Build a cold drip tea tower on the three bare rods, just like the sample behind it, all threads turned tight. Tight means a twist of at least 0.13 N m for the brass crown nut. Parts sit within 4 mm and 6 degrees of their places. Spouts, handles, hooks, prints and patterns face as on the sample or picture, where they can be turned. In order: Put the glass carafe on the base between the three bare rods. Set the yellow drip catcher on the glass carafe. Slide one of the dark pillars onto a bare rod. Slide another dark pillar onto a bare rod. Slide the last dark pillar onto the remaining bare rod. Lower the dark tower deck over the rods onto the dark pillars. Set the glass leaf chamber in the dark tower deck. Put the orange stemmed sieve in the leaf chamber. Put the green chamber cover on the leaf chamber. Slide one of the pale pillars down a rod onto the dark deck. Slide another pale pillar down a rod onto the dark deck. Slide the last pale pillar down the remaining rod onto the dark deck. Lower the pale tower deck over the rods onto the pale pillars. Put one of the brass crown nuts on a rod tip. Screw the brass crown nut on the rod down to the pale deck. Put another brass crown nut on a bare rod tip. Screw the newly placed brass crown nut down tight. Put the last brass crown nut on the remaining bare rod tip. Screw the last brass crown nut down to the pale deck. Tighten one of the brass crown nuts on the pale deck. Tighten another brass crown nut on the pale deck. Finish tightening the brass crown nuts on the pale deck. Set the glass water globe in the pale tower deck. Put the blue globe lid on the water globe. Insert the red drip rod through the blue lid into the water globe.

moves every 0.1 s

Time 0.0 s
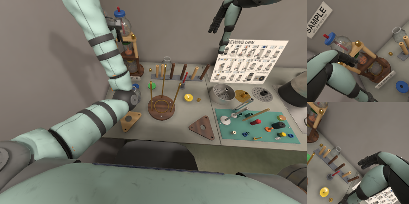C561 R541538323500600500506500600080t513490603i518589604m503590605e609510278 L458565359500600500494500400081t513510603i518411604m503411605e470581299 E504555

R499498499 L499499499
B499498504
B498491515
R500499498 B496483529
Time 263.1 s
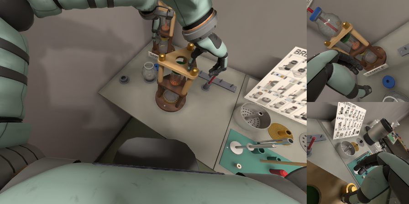C565 R535558307500600500596500471052t512503604i520568605m506568605e573489285 L499568366500600500477500403035t513485604i520437605m505437605e427518310 E504555

R513500493t501509500
R511500488t500513500
R508500484t498517500
R504500482t494521500
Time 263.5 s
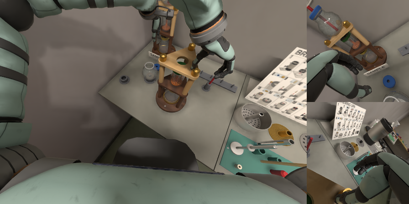C565 R538558304500600500596500471059t522497604i520568605m506568605e578488282 L499568366500600500477500403035t513485604i520437605m505437605e428518309 E504555

R498500483t490524499
R494500486t486527499
R492500491t484530499
R493500499t489530497
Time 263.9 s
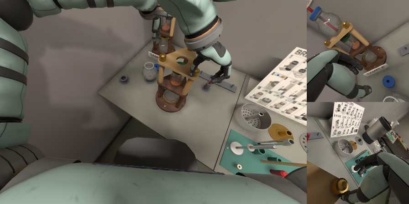C565 R534558301500600500596500471041t512514604i520568605m506568605e575488284 L499568366500600500477500403035t513485604i520437605m505437605e427518309 E504555

R494500509t497510498
R495500513t501492501
R490500511t503486502
R486499507t508484503
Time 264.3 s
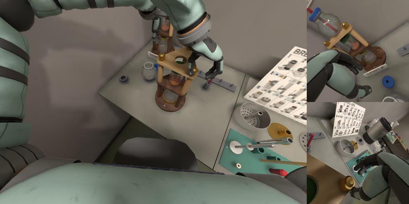C565 R530558305500600499596500471036t507519603i520568605m506568605e569489287 L499568367500600500477500403035t513485604i520437605m505437605e427518310 E504555

R491499503t509487501
R497499499t503495500
Rt500499500
Rt498502500
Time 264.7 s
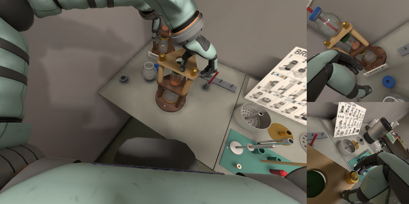C565 R528559306500600499596500471047t514508604i520568605m506568605e567489287 L499568366500600500477500403035t513485604i520437605m505437605e427518309 E504555

hold
hold
R507497497
R514496496
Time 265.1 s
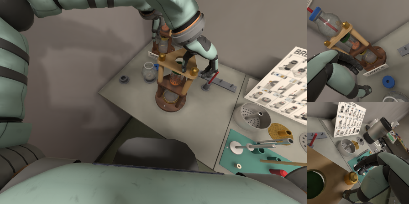C565 R529558306500600500596500471045t513510604i520568605m506568605e569489286 L499568366500600500477500403035t513485604i520437605m505437605e427518310 E504555

R514497500
R512499505
R512499504
R513499499t502505500
